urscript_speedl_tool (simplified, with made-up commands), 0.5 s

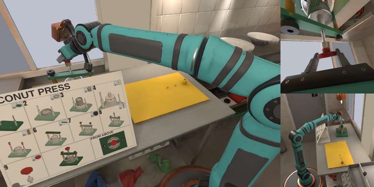R -330 296 602, -73 57 39, -47 0 -88, 54. Base. Camera 533, 1 64 77, 100 -1 0

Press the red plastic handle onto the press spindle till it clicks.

speedl(in_tool([-0.002, 0.001, -0.057, 0.00, -0.01, 0.00]), a=5)
rq_move(92)
set_base([0.000, 0.000, 0.000])
